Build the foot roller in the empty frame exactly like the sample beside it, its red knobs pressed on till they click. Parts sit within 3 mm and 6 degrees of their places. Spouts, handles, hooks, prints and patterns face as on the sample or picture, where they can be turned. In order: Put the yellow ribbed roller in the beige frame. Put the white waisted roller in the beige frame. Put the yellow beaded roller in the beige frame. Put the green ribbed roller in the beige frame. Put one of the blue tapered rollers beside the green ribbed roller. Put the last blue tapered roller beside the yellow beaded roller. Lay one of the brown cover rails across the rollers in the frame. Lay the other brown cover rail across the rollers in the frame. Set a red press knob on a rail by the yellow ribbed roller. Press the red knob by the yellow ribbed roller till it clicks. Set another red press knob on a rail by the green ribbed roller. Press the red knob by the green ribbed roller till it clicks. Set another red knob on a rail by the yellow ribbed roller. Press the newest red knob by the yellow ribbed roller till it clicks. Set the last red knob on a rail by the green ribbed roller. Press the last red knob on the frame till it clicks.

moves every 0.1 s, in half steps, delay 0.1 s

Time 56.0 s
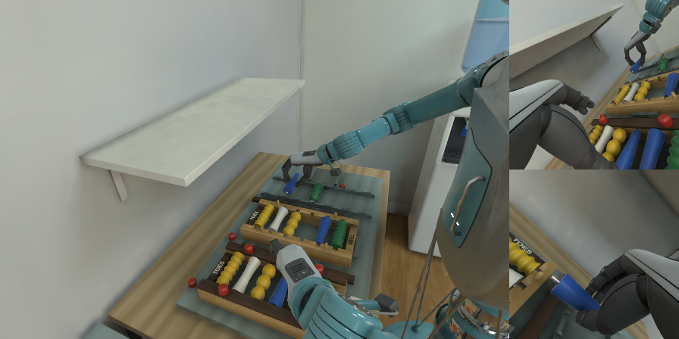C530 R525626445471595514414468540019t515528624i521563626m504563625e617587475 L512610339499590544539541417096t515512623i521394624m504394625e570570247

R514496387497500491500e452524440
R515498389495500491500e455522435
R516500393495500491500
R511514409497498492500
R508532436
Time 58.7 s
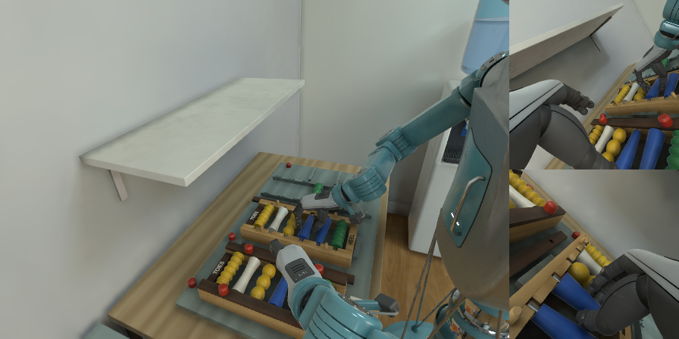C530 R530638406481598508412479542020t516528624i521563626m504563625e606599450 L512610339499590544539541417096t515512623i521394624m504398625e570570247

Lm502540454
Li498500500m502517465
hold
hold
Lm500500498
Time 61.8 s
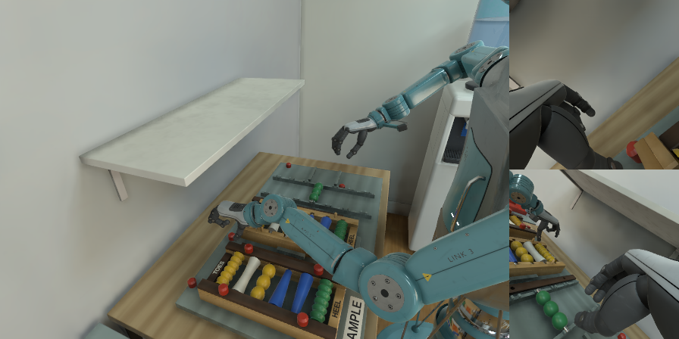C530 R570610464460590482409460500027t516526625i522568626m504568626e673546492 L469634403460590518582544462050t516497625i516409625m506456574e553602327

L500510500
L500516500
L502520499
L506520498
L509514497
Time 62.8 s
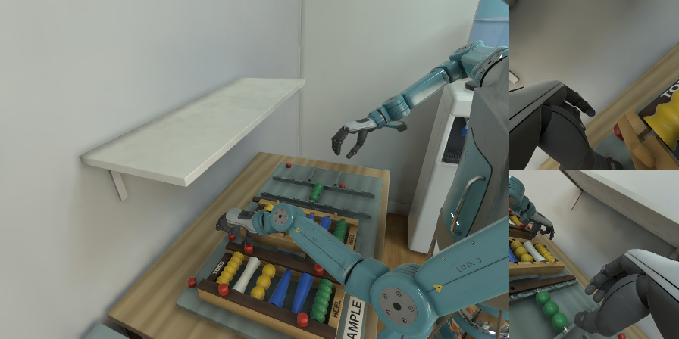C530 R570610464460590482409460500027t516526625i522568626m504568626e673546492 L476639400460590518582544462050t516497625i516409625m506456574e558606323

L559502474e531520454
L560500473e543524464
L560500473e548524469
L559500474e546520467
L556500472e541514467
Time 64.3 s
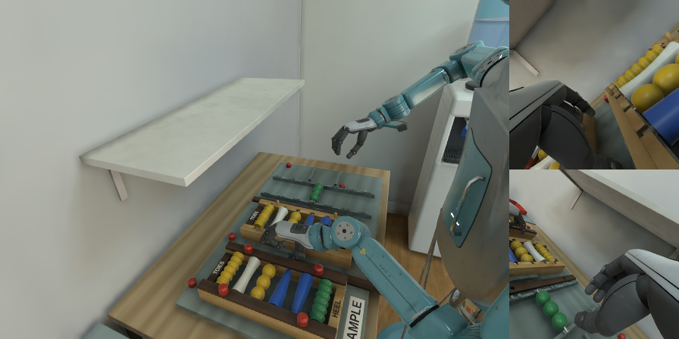C530 R570610464460590482409460500027t516526625i522568626m504568626e673546492 L506639386460590518582544462050t516497625i516409625m506456574e578615302

L500464500492514503500
L508456497489526506500t500499499i500502497
L529462486482542508500t500496496i500508489
L549476477476554510500t500491489i500512483
L564488470474560511500t500489483i500510486
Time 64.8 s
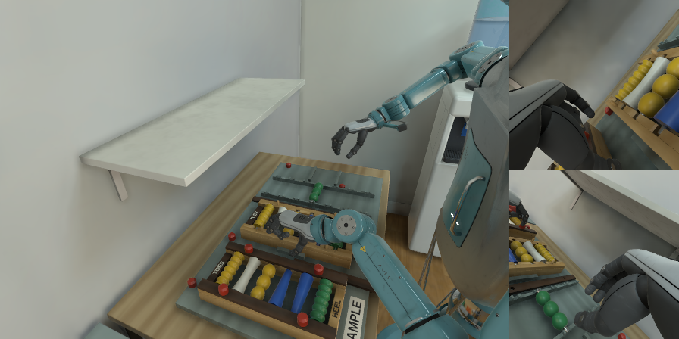C530 R570610464460590482409460500027t516526625i522568626m504568626e673546492 L510630384460590518568542440042t516494622i516417618m506456574e571611295

L573498466472560512500t500490486i501510493e456438407
L577500465472562512500t501490492i501503498
L577502465472562512500t501495498i501504500
L575502466474562511500t500496499
L575502466472562512500t500498500
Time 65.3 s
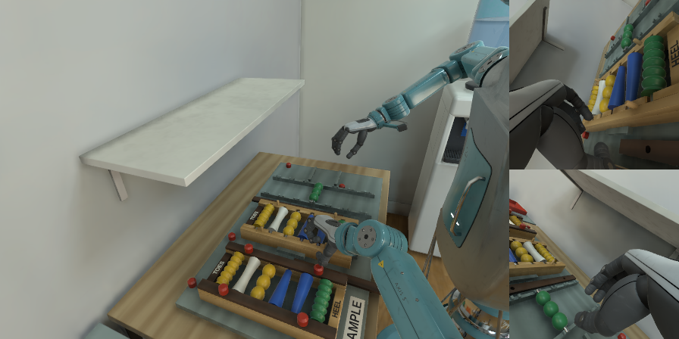C530 R570610464460590482409460500027t516526625i522568626m504568626e673546492 L530629375459590518519527406023t517480607i517427608m506456574e560596273

L577500465472562510500t500501500
L575502466474560509500t500500499i500503499m500500499
L564514470477554508500t500499500i500501500m501500500
L551530476481544506500i500502499m500500499
L533548486487526505500i500499500m500500501
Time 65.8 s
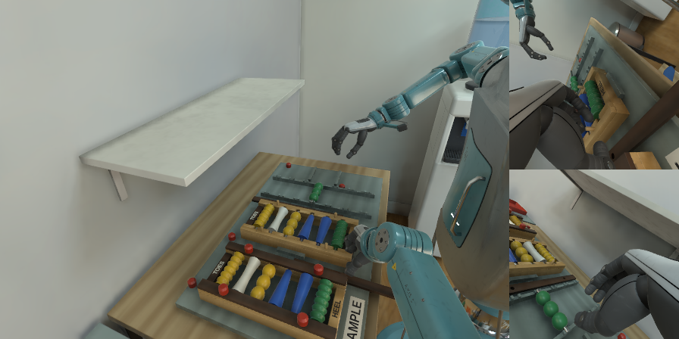C530 R570610464460590483409460500027t516526625i522568626m504568626e673546492 L548631367460590519467505406020t516478606i517430608m506456574e552581265

L515560495494512502500
L506554498498504501500
L502538499
L500518500
hold
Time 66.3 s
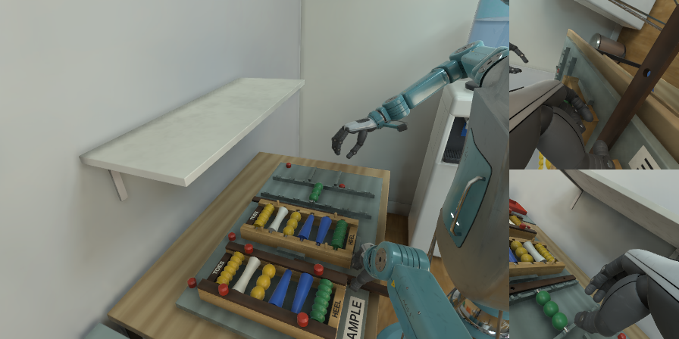C530 R570610464460590482409460500027t516526625i522568626m504568626e673546492 L551644365460590518458500409019t517477607i517429607m506456575e553583266

hold
L500500500
hold
L500502500
L499504498500502500500
L497510499
L497514499500502500500
L497516499
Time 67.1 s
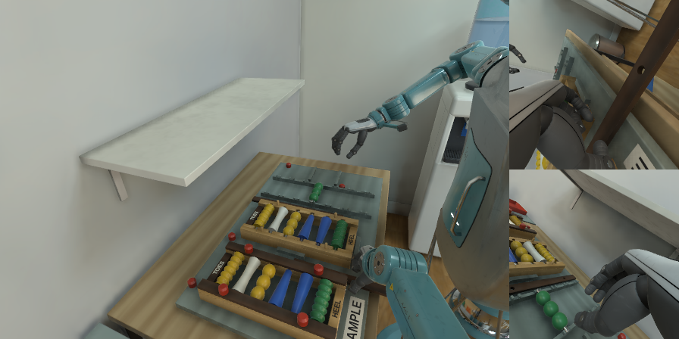C530 R570610464460590483409460500027t516526625i522568626m504568626e673546492 L551645365460590519458500409019t517477607i517429607m506456575e553584266

L499516498
L499514498
L500510500
hold
L500502500
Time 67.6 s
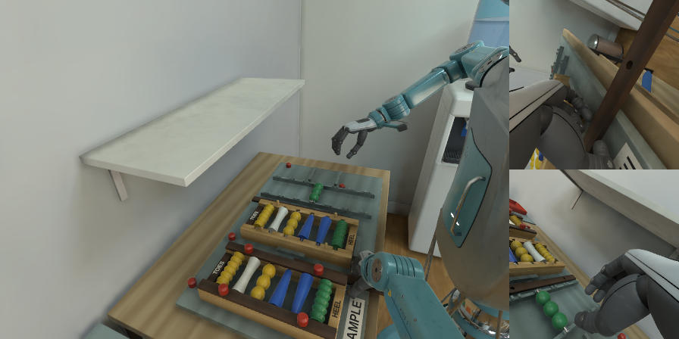C530 R570610464460590482409460500027t516526625i522568626m504568626e673546492 L551649365460590519457500410019t517477607i517430607m506456575e554585266

Lt501497500i500502501
Lt501495500i500505501
hold
Lt500497500i500505500
Lt500498500i501505500
Lt500498500i501505500
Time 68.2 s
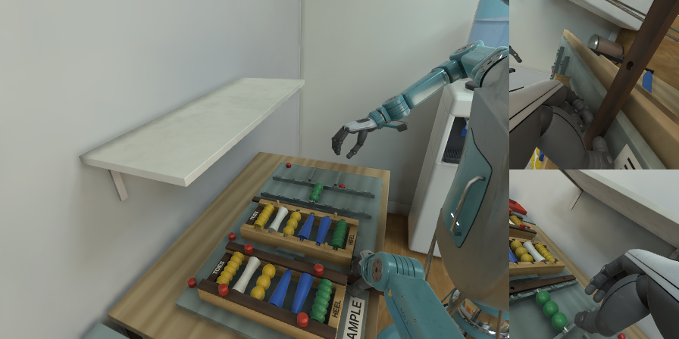C530 R570610464460590482409460500027t516526625i522568626m504568626e673546492 L551648365460590519457500410013t517473607i517433608m506456575e554585266

Lt500502500i500501500m500500499
Lt500498498i500504498m500500498
Lt500493496i501507496m500500497
Lt501490496i502509496m500500497
L500500500m500500497
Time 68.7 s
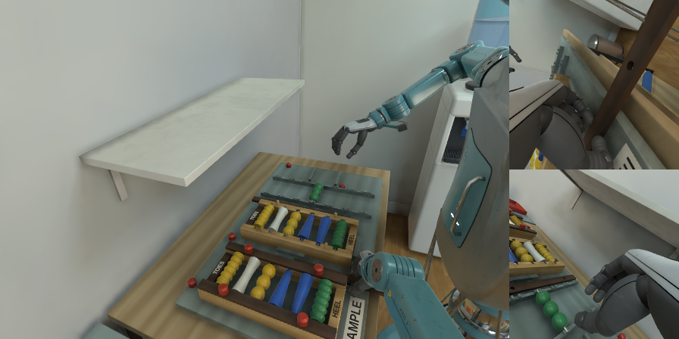C530 R570610464460590482409460500027t516526625i522568626m504568626e673546492 L551649365460590519457500410010t517471606i518436607m506456572e554585266

L500496500t501490496i502511496m500500497
L500490500m500500497
L498474501500502500500t500492497i501510496m500500497
L498458501t500495498i501506497m500500497
L498440501t500496498i501505498m500500497
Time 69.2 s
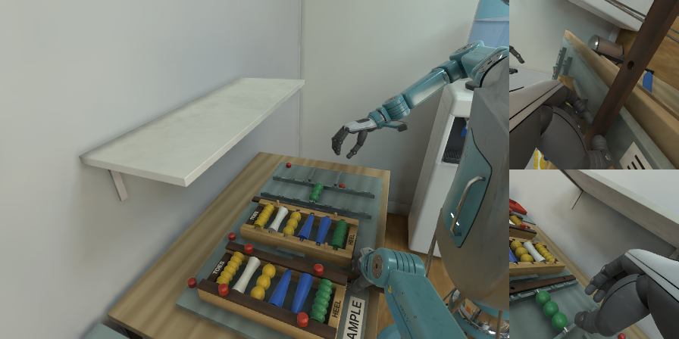C530 R570610464460590482409460500027t516526625i522568626m504568626e673546492 L551645365460590519457500410010t518471607i518437608m506456568e553583266

L495428504m500500497
L482434517m500500497
L466450531i501506497m500499498
L445470549500498500500t500495497i501507496
L428486561t500493497i501508496m500499499
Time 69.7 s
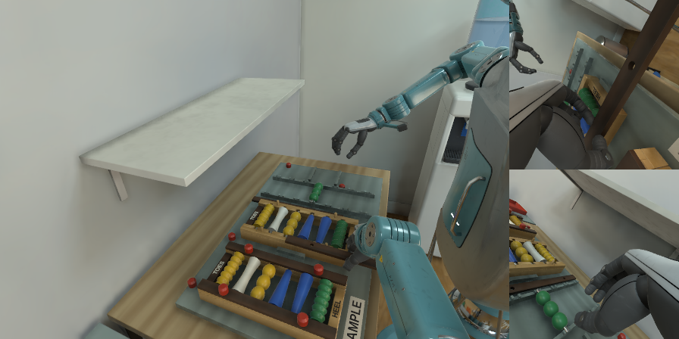C530 R570610464460590483409460500027t516526625i522568626m504568626e673546492 L546629369460590519457500410010t518471607i518436608m506456563e548579267

L418496568t500496498i501505498
L416498569500498500500t500495497i501506497
L420500568t500494497i501507497
L425502564t500493497i501509496
L437508551t500492496
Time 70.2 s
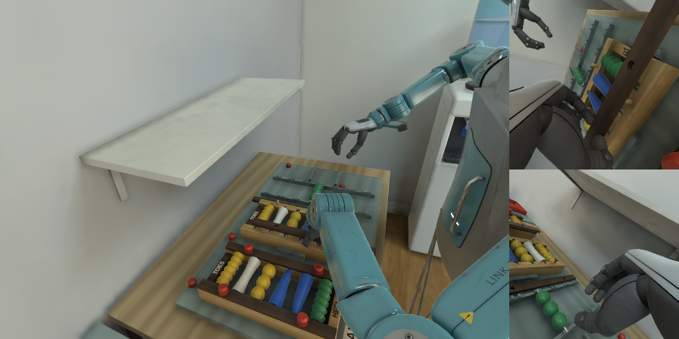C530 R570610464460590483409460500027t516526625i522568626m504568626e673546492 L524629387461590518458500409010t518471607i518436608m506455563e538581285

L455514536t500491496i502511495
L477514519t500490495
L492512507t500492496i502510495
L500508500t500495498i501507497
Lt500496498i501505498
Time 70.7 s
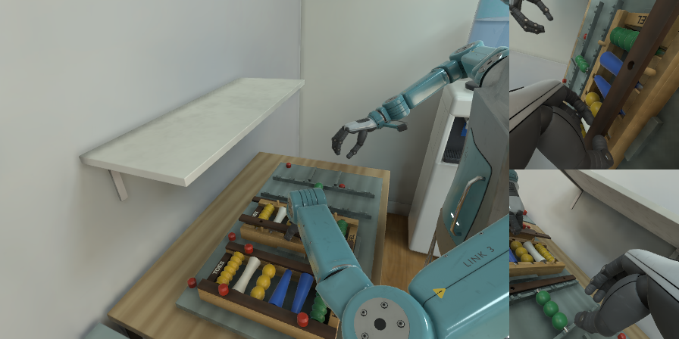C530 R570610464460590483409460500027t516526625i522568626m504568626e673546492 L516632394460590518458500409010t518471607i518436608m506455563e535582294

L500502500
hold
L500500500
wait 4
L500502500
L500506500497500499500
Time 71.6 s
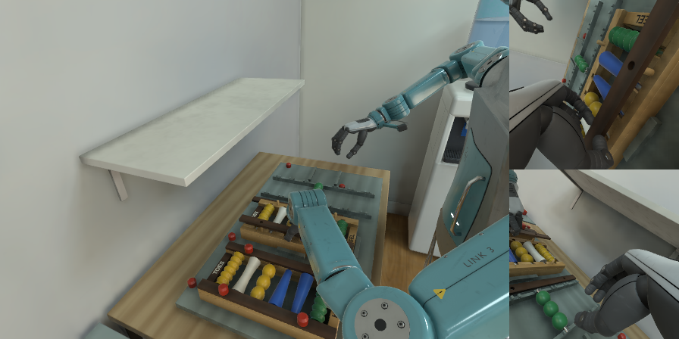C530 R570610464460590482409460500027t516526625i522568626m504568626e673546492 L516632394460590518458500409010t518471607i518436608m506455563e535582294

L500508500
L500508500497500499500
L502508499
L500510500
L500512500
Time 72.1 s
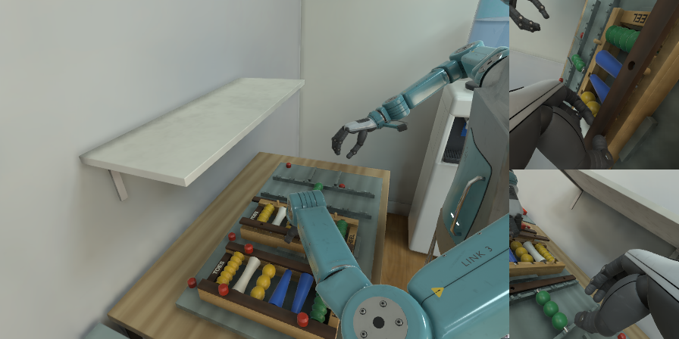C530 R570610464460590482409460500027t516526625i522568626m504568626e673546492 L516634394461591517458498409010t518471607i518436608m506455563e535582295

L500516500
L500516500
L500512500
L500508500
hold
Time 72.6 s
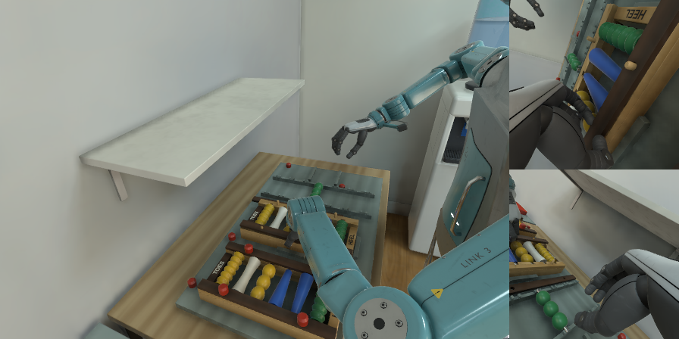C530 R570610464460590482409460500027t516526625i522568626m504568626e673546492 L516637394461591517458499409010t518471607i518436608m506455563e536584296

hold
hold
R487502498t499496500i499504500m500505500 Lt499498499i500503499
R470504498503504501500t499490500i499510500m500510500 L500498500t500500501i500501500
R444508496504510501500t499489500i500511500m500511500 L498492501t500501500i500499500
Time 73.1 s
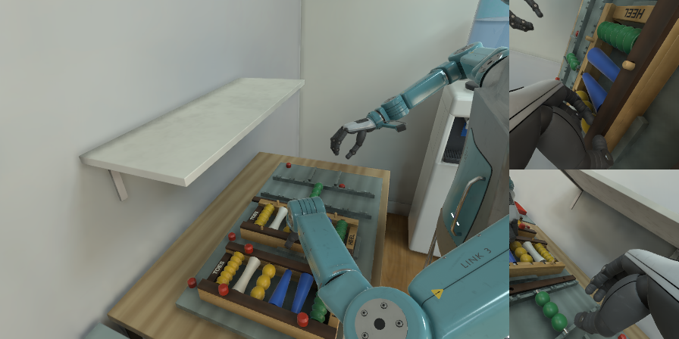C530 R568610464460590483409459500031t515524625i521570626m504570626e673547492 L516638394461591517458498409010t518471607i518436608m506455563e536584296

R424512494504514501500 L499480498501500497500t500502500i500498500
R407516494504514501500 L498464488502498493500t500503500i500497499e490476484
R400516492506516500500 L495452474504496486500t500503499i500497499
R397516491506518500500 L494450451507494478500t499503499i499495499m500501504
R397516491506518500500e401558483 L492454429511492471500i499497500m500501506
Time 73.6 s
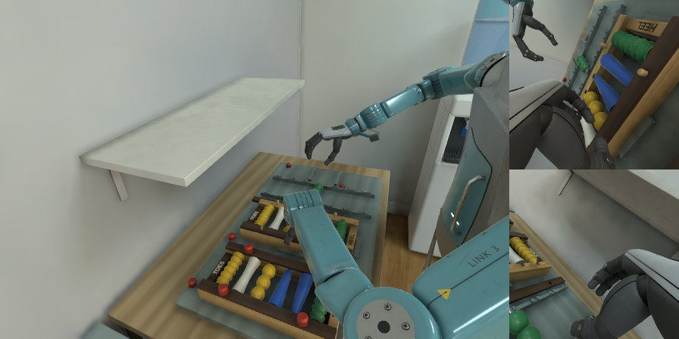C530 R548614463459591491409459509050t515515625i521580626m504580626e656564493 L516631391465592517460502409015t518474607i518433608m506455563e534580292

R396514493506516500500e399548476 L491460412512490468500m500500506
R396514493507516502500e400544467 L490464404512490466500m500500506
R398516493507518502500e402542460 L490468402512490466500m500500505
R398516493507518502500e403536451 L490468402514490466500m500501504
R396516493504518501500e403530445 L490468402514490466500
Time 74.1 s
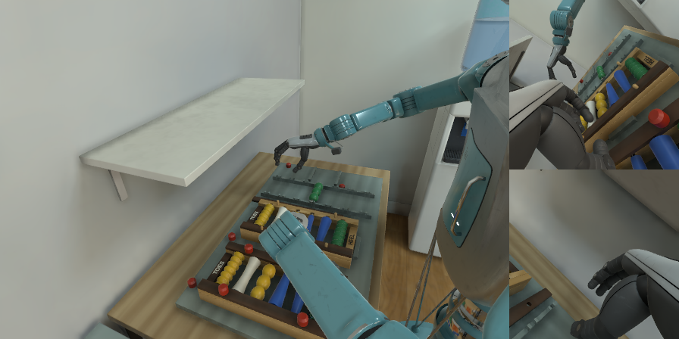C530 R521618462458591502411459520050t515514625i521580626m504580626e629577486 L514621369490596525471521407018t517476606i517430608m506456572e540571271

R396516493504518501500e405520438 L490468404512490466500
R398518493507518502500e404514429 L492470410510490467500m500500501
R399518495507518502500 L490472417511492471500
R405522495507516502500 L495480436509494478500
R418530496505514502500 L497488461506496485500
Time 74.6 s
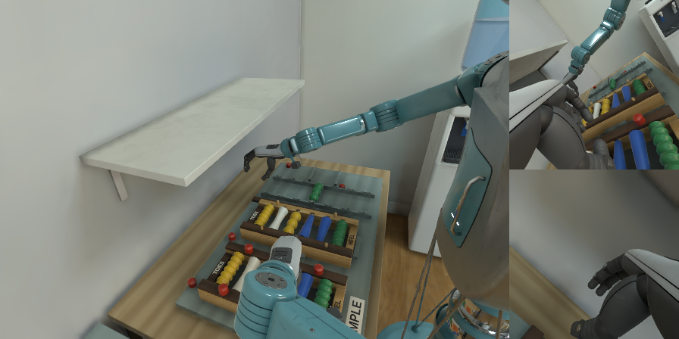C530 R491623460460590514416457533050t515514625i521580626m504580626e603581469 L513612343516591537489539408018t517476606i517430608m506457574e549563257

R444544498503510501500 L498494482
R468552500503506501500
R486546503
R496534501
R500518500
